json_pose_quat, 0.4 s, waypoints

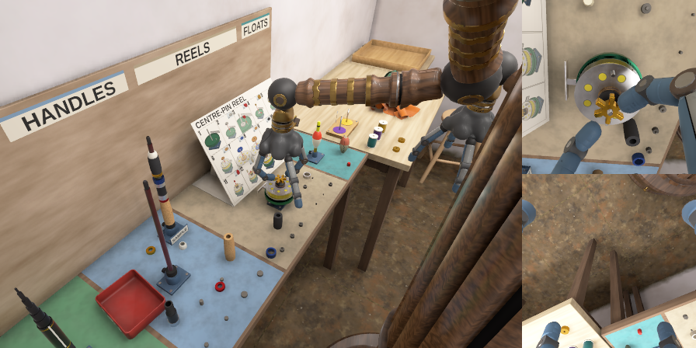R 505 7 185, 0 0 -100, 0 100 0, 195, tips 0 -110 179, 109 0 179, 0 109 179, -109 0 179. L 381 491 105, 0 -1 -100, 59 -81 1, 33, tips 0 26 162, 146 0 158, 0 -27 163, -145 0 158. Base. Camera -391 301 764, 74 24 -63, 31 -95 0
{"right": {"position": [0.505, 0.007, 0.185], "rotation": [0.001, 0.000, -1.000, 0.000], "gripper": 0.195, "thumb": [0.000, -0.110, 0.179], "index": [0.109, 0.000, 0.179], "middle": [0.000, 0.109, 0.179], "ring": [-0.109, 0.000, 0.179]}, "left": {"position": [0.381, 0.491, 0.105], "rotation": [0.003, 0.950, 0.312, 0.000], "gripper": 0.033, "thumb": [0.000, 0.026, 0.162], "index": [0.146, 0.000, 0.158], "middle": [0.000, -0.027, 0.163], "ring": [-0.145, 0.000, 0.158]}, "base": [0.000, 0.000, 0.000]}

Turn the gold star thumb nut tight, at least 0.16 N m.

{"left": {"position": [0.381, 0.492, 0.104], "rotation": [0.000, 0.713, 0.701, 0.000], "index": [0.145, 0.000, 0.158], "middle": [0.000, -0.026, 0.163]}}
